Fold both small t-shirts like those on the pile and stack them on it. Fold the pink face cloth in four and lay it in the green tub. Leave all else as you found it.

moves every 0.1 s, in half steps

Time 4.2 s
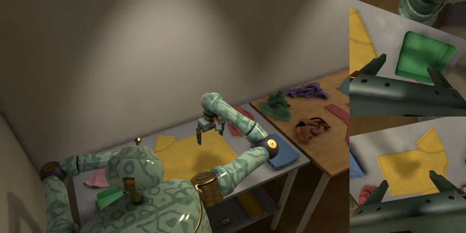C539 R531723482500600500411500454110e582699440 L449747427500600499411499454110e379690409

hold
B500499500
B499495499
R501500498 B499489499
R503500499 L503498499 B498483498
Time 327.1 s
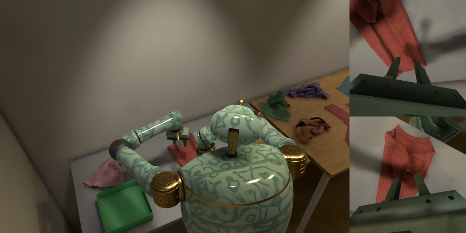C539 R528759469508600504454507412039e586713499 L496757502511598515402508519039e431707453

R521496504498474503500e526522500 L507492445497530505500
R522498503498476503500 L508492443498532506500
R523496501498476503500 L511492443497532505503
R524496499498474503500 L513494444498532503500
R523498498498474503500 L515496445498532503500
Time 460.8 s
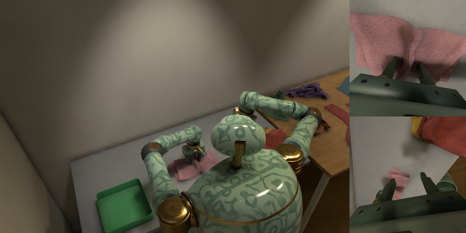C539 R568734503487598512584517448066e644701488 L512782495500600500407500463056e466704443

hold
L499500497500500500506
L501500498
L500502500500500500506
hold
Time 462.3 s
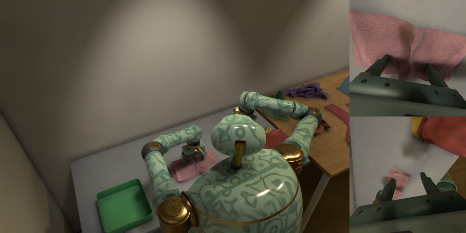C539 R568734503487598512584517448066e644701488 L512782495500600500407500463095e467703443

L500500500500500500506
hold
L500502500500500500505
hold
hold
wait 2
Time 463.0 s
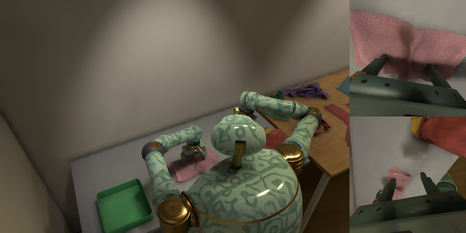C539 R568734503487598512584517448066e644701488 L512783495500600499407500463106e467703443

R493504503497516501500 L498496499501502498500
R489510505493530500496 L498490499501504498500
R484514506493534500500 L498486499501506498500
R481514507493534500500 L498484499502506497497
R481514507493536500500 L498484499502506497496
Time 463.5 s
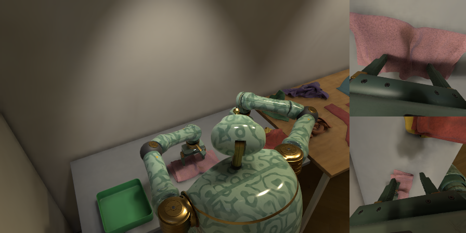C539 R565736504489599509570514430062e640701490 L511780495502600500406502466103e465702443

R478516507493536500496 L496482499502506497494
R478516507494534501500 L494482498501506498500
R476518508494534501500 L494482498499506497495
R473518509494536501500 L494480498499506497500
R471518507493534500496 L492482497502506497495
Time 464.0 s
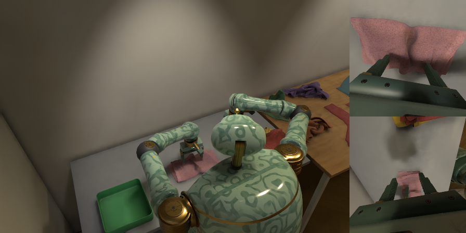C539 R559741507491599506544510411058e634702494 L510776495504600501404505471092e462700442

R471516507493534500500 L489482498502506497500
R470518506493534500500e467510514 L488482497499506497494
R468520508494536501500e467512514 L488480497499506497500
R468520508494534501496 L485482497501506498495
R468518508493534500500 L485484497502506497500
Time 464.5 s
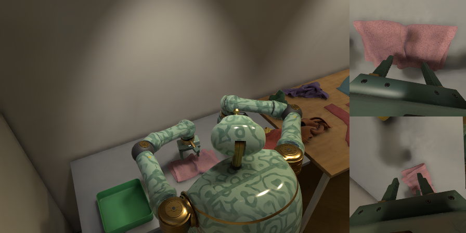C539 R551747509493600502513503401050e625704498 L507771494507600502403507477076e457698440

R467518507493534500500 L483484496502506497495
R466520504494536501500 L482488495499506497500
R468520505494536501496 L481490497499506497495
R468522505493534500500 L481490497501506498500
R468522505493534500500 L479492496501506498494
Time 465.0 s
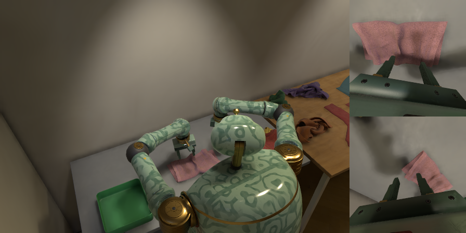C539 R542752511493600498482497402046e617705500 L502768494510599502402510482066e452697437

R469522504494536501500 L479494496501506498500
R471522505494536501496 L481496497501506496495
R472522503494534501500 L481496497501506496500
R473524501493534500500 L479498496501506498495
R476524501493534500500 L481500497501506498500
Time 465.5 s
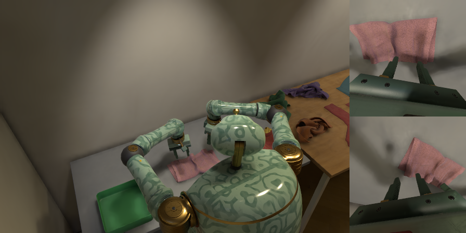C539 R534758512491599495452491413042e610707502 L497767493513599502402513488050e447698434

R478524500494534501496 L482502498501506498495
R481524500494536501500 L482502498502506497500
R483524501494536501500 L483502496502506497495
R484522499492534502500 L486502496499506497500
R488522500492534502496 L488504497499506497494
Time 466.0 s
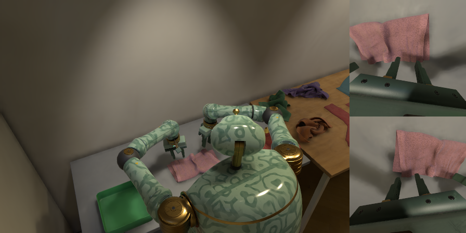C539 R529765512489599491427486433038e606710502 L492768493515599502401515493040e444700432

R492522497493534500500 L489504498501506498500
R495518497496532499500 L489502498501506498500
R497510498497520501500 L494500498
R498502499499508502500
hold
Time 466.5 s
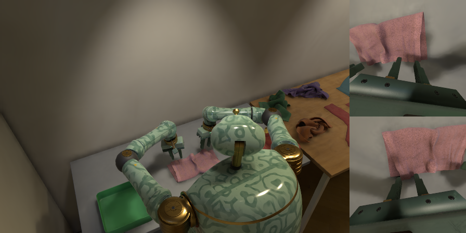C539 R528769512486598490414483451034e606711502 L490769492517599502401517497034e443701431

hold
R503508502502500497500 L492508497501494503500
R506518506504502493503 L486518496498488506500
R504524508505502492500 L483524496497486508500
R504522508505502492500 L485522497498486511500
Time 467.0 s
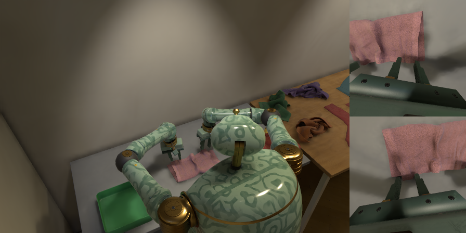C539 R528772513489599492413487452037e604712502 L488772492513599502401513491034e443701431

R507522507507502493500 L485522497498484511500
R507522507507502493500 L485522497498484511500
R504522508505502492500 L485522497499486509500
R504520508505502492500 L486520496497488508500
R504518505 L491518496498492506500
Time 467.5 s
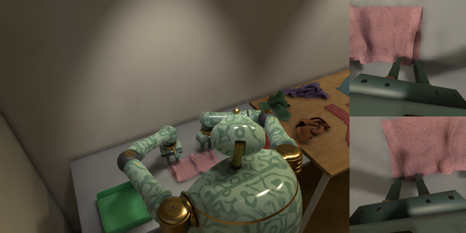C539 R530778516497600497412496453037e602714501 L484778492504600501403505478034e444702432

R502514501 L497514498
R501512498 L501512498
R499510497 L501510498
R501510498 L500512500
R500510500500500500496 L500510500500500500494
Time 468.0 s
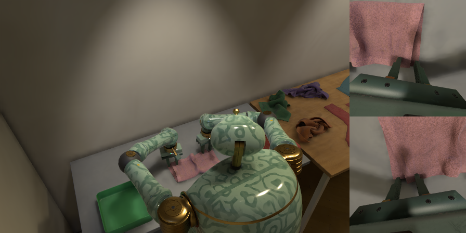C539 R530782516497600498412497453037e601716501 L483782491503600501403503476034e445704432

R498508499 L503506499
R495502497500500500491 L504502501500500500494
R496502495 L504500501
R498502496500500500496 L504500501500500500496
R496502495 L504500501
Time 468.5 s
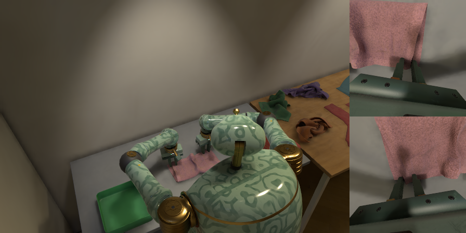C539 R529782515497600498412496453024e600716501 L484782492503600501403503476020e445705433

R495502497500500500495 L504500501500500500496
R495502497 L506500502
R498502496501500498495 L506500502500500500496
R496502495 L506500502
R496502495500500500496 L504500501500500500497
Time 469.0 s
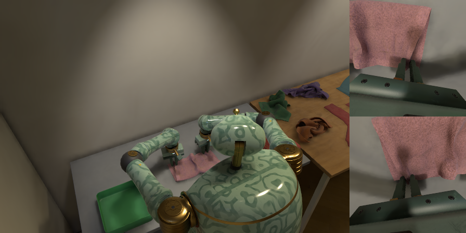C539 R528782514497600498412497453014e599716501 L486782492503600501403503476013e446705433

R495502497 L504500501
R497502498500500500497 L504500501500500500497
R496502495 L504500501
R496502495 L503500502
hold
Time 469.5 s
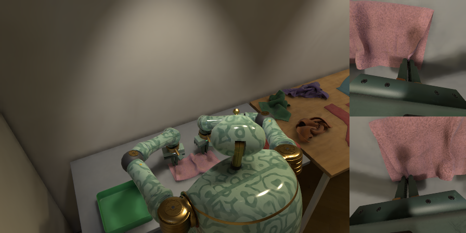C539 R527782514497600498412496453007e598716501 L487782492503600501403503476006e447705434

hold
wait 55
R500496500 L501494498
R500492500 L501488498
R498488499 L500486500
R499486497 L500486500
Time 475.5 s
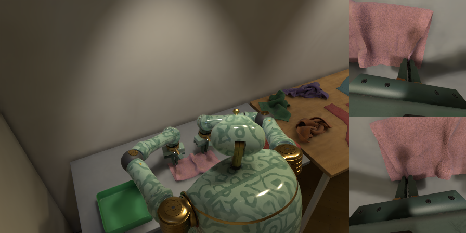C539 R526781514497600498412497453006e598715501 L487781493503600501403503476005e447704434

hold
L501494498
R500498500
hold
hold
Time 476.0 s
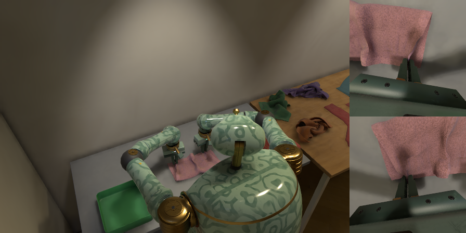C539 R526780514497600498412496453005e598715501 L487779493503600501403503476005e447703434

R506498499499504502500 L497500498502500497500
R508498498498506503500 L494498498503498495500
R509496497497506505500 L491498496502498494500
R509496497497506508500 L493496496502500494500
R511498498497508508500 L493498496503500492500
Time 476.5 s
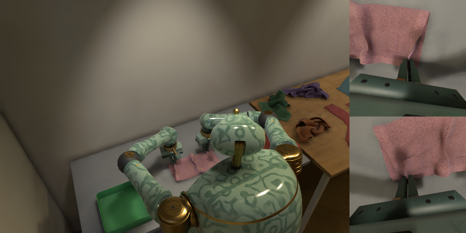C539 R528779513492600496410492458005e602715501 L485779492508600503403508476005e444704432

R511498498497508505495 L493496496503498492500
R509498497497508505500 L493498496502498494500
R509496497496506507500 L492498495503498495500
R509496497496506507500 L493498496503498495500
R510496499497506505500 L492496497503498492500
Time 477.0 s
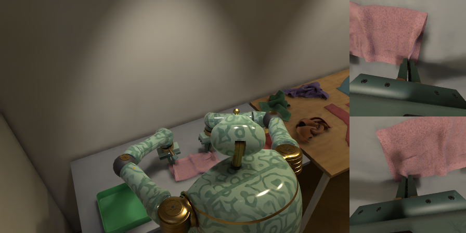C539 R531778513487599494408486464003e608715501 L483779491513599505405514474005e440705428

R510498499497508505500 L492496497503500492500
R508498498496508507500 L491496496502500494500
R509496497496508507500 L493496496503498495500e489496488
R509498497498506506500 L493498496503498495500
R506502499499504504500 L495502497
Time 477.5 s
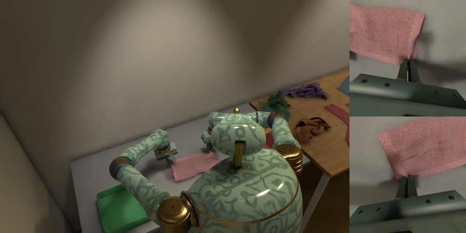C539 R533778512481598492407480470003e613716499 L481778490519598508406520473005e437705425

R501506498 L501508498499500497500
R498508499 L502508501
R499508497 L503508499
R499508497 L503508499
R498508499 L503508499
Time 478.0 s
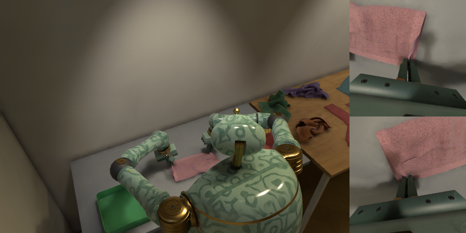C539 R533780512481598492407480470003e613717499 L482780491520598507406521473005e437707425

R498506499 L500506500
hold
hold
hold
R504498501501500498510 L497498498501500503503
R506498502502500494512 L495498497498500506510
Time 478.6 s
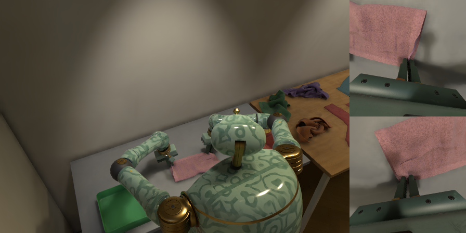C539 R533781512481598492407480470013e613717499 L481781491519598507406520473007e437707425

R508498503503500492500 L493498496497500508500
R508498503503500492507 L493498496497500508507
R508500503504500493500 L493498496498500506500
R506498502503500495508 L493498496497500505508
R506498502503500495500 L493500496496500507500
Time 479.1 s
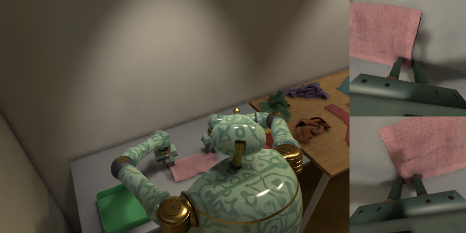C539 R535781513488599495406487470030e611716500 L479781490513599505405514473030e438705426

R508498503502500494500 L495500497497500508500
L497498498
R503498499501500498500
hold
hold
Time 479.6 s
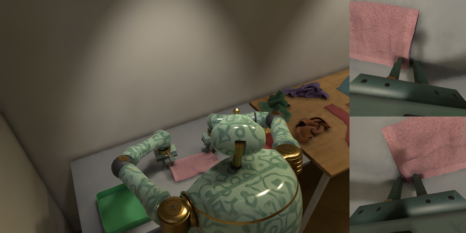C539 R536781514490599496405490470030e611715500 L478781489510599504404510473030e438704427

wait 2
R501488498500500500503 L501490498500500500504
R503474499500500500504 L503482499499500502508
R506464502501500503500 L504474498
R508460503501500503503 L506474499499500502504
R511460502 L508472498
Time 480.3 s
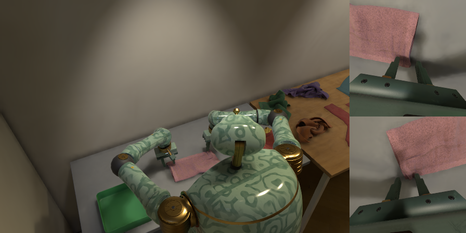C539 R537775514489599496405489470037e613712500 L479777489509600503404509473042e438702427

R512458503 L513472499499502502505
R517456504 L517470499
R518454505501500503504 L522472500501500503504
R521452504 L526474500498500503500
R526452505 L529476500498500503504
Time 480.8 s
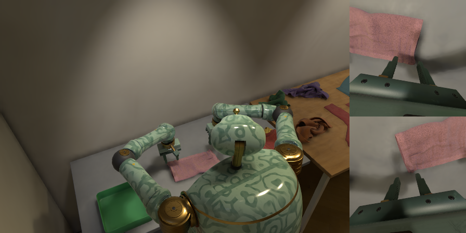C539 R541763515488599497406487470041e618706500 L484770489506600502404507473051e441697429

R529454507500500500500 L532478499
R531452508499500502505 L534480499499500502504
R533454508 L536482500
R536456507501500503500 L538486501501502503504
R538458508 L538488501
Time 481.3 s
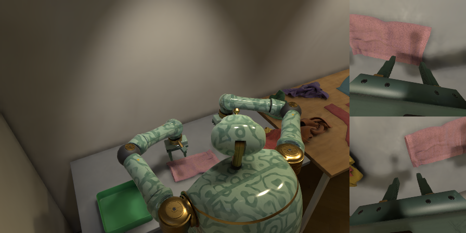C539 R549751517486599497406486469046e626700498 L492765489505600502404505474063e446693433

R538460508502500501505 L539490499499500502505
R539462506500500500500 L538492501499500502500
R541464507 L538496501499500502504
R541466507500500500500 L538498501
R542470506501500503504 L535500501499500502504
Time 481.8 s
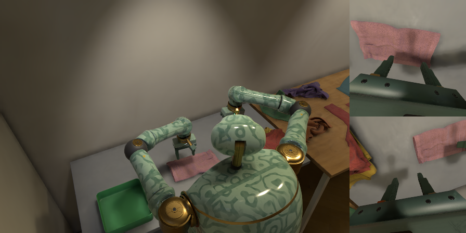C539 R560742519485599497406485469051e634696494 L502764490503600501404503474072e453691437

R538472504 L532502502
R537476505 L531504501501500503504
R536478504 L528506501
R534480503500500500505 L526508500499502502505
R531484504502500501500 L522508500
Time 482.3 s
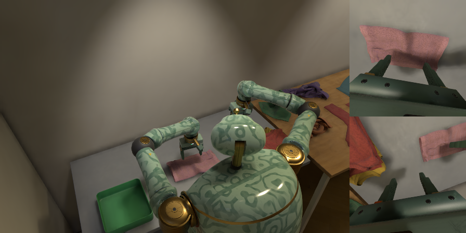C539 R569735521484599497406484469060e641695490 L510765490501600500403501474085e459692440

R528488501 L519508500499500502500
R517492499 L512504500
hold
R500498500499500502500
hold
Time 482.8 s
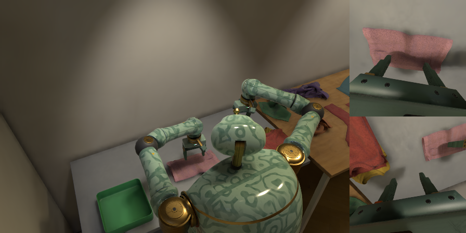C539 R573734521483599498406483469060e644694488 L512766491500600500403500474085e462693441

hold
L500512500500500500497
L500524500
L501532498
L501530498500500500494
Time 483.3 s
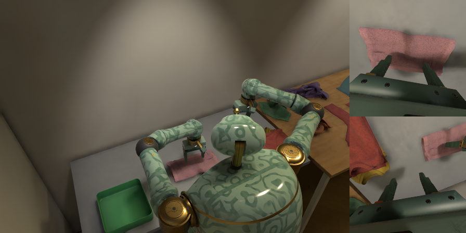C539 R573734521483598497406483469060e644695488 L513770491500600500403500474082e462695442

L500530500
L500530500
L501532498
L501528498
L500522500
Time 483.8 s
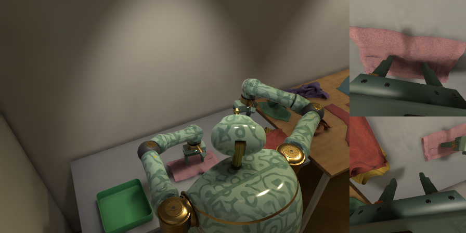C539 R573734521483598497406483469060e644695488 L513779491500600499403500474076e463701442

L500514500502500501497
L501512498
L501512498
L498512499
L498510499
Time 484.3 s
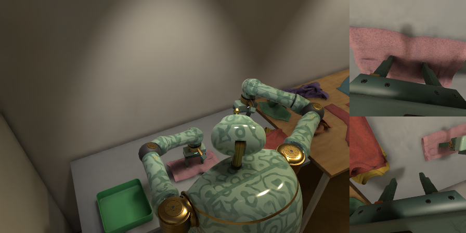C539 R573734521483598497406483469060e644695488 L513782491500600500403500474073e464703442

L498506499
hold
L498504499500500500497
hold
L498504499500500500497
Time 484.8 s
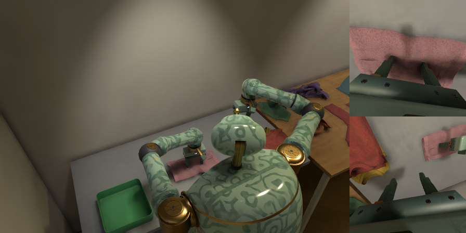C539 R573734521483598498406483469060e644695488 L513783491500600500403500474071e464704442

hold
L501504498500500500497
hold
L500504500500500500496
hold
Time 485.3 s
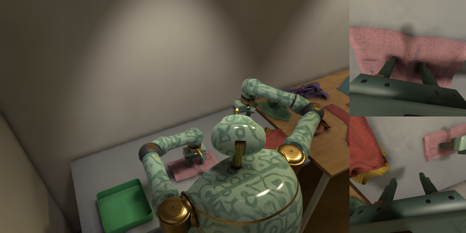C539 R573734521483598498406483469060e644695488 L513783491500600500403500474061e464704442

hold
L498504499500500500496
hold
L499504497500500500497
hold
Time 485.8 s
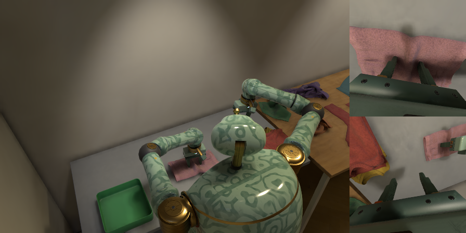C539 R573734521483598498406483469060e644695488 L513783491500600500403500474055e464704442

hold
L501504498500500500497
hold
L500504500498500499496
hold
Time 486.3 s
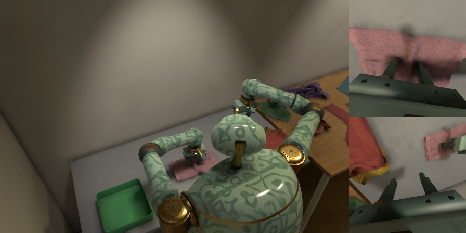C539 R573734521483598498406483469060e644695488 L513783491500600500403500474048e464704442

L498504499500500500500
hold
L498504499500500500496
hold
L499504497500500500497
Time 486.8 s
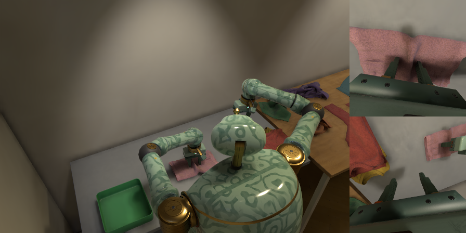C539 R573734521483598498406483469060e644695488 L513783491500600500403500475045e464704442

hold
L500504500500500500497
hold
hold
hold
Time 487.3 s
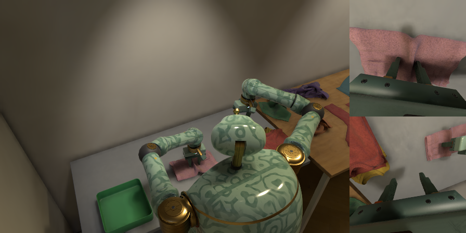C539 R573734521483598498406483469060e644695488 L513783491500600500403500475039e464704442

L499504497500500500496
hold
hold
hold
L500504500500500500496
hold
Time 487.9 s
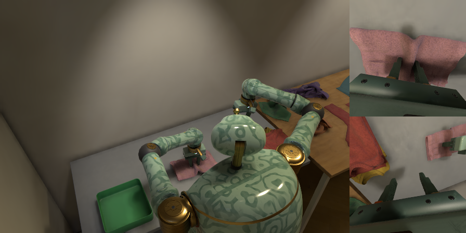C539 R573734521483598498406483469060e644695488 L513783491500600500403500475032e464704442

L501504498500500500497
hold
L498504499500500500497
hold
hold
hold
